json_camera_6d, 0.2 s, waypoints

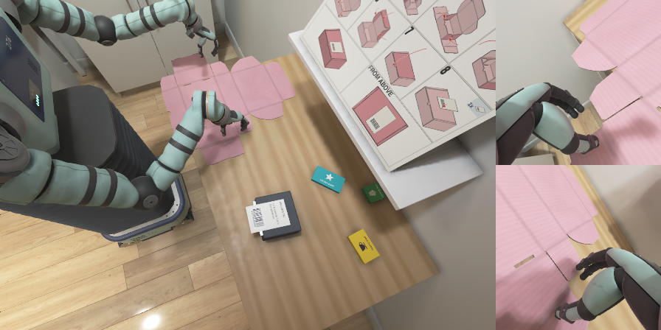R -53 -122 836, -9 49 87, 87 -38 31, 57, tips 12 7 105, 19 81 105, 3 73 106. L -163 -453 978, -16 56 81, -86 32 -39, 39, tips 13 -14 104, 18 -65 105, 3 -65 105. Base. Camera 1506, 1 -39 -92
{"right": {"position": [-0.053, -0.122, 0.836], "rotation": [-0.477, -0.785, 0.395, 0.874, -0.376, 0.308], "gripper": 0.057, "thumb": [0.012, 0.007, 0.105], "index": [0.019, 0.081, 0.105], "middle": [0.003, 0.073, 0.106]}, "left": {"position": [-0.163, -0.453, 0.978], "rotation": [0.480, 0.765, -0.429, -0.862, 0.319, -0.394], "gripper": 0.039, "thumb": [0.013, -0.014, 0.104], "index": [0.018, -0.065, 0.105], "middle": [0.003, -0.065, 0.105]}, "base": [0.000, 0.000, 0.000]}

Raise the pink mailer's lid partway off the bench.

{"right": {"position": [-0.078, -0.134, 0.841], "rotation": [-0.620, -0.644, 0.449, 0.782, -0.555, 0.284], "gripper": 0.071, "thumb": [0.012, -0.002, 0.105], "index": [0.018, 0.081, 0.105], "middle": [0.003, 0.081, 0.105]}, "left": {"position": [-0.150, -0.453, 0.979], "rotation": [0.621, 0.595, -0.510, -0.779, 0.403, -0.480], "gripper": 0.040, "thumb": [0.013, -0.013, 0.104], "index": [0.018, -0.065, 0.105], "middle": [0.004, -0.066, 0.105]}, "base": [0.000, 0.000, 0.000]}
